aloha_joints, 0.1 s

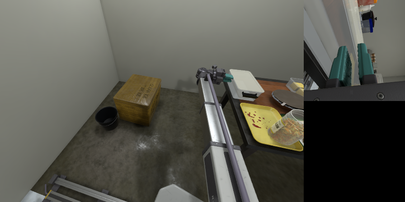R joints -17 186 209 93 93 0, 854 56 76, 24 -97 -5, 1 -5 100, 14. Torso joints 395. Base. Head 28 44. Camera 28 209 500, 63 34 -69, 47 -88 0
[-0.298, 0.186, 0.209, 1.618, 1.631, 0.008, 0.15, 0.395, 0.000, 0.000, 0.000, 0.490, 0.768]

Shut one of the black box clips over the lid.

[-0.309, 0.187, 0.210, 1.606, 1.643, 0.008, 0.15, 0.395, 0.000, 0.000, 0.000, 0.491, 0.768]
